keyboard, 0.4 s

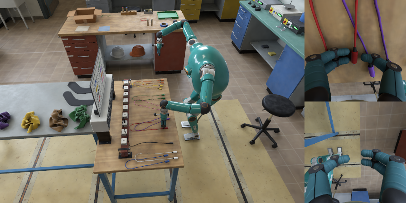R 65 1177 1959, -1 100 0, -6 0 100, 24, tips 0 -21 129, 12 20 130, -12 20 130. L 83 1301 1046, 0 100 0, 6 0 100, 24, tips 0 21 129, 12 -20 130, -12 -20 131. Base. Camera 1300, -1 70 71, 100 1 0

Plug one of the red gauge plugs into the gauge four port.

R> x1 L> a3 r1 w2 thumb 0 0 1
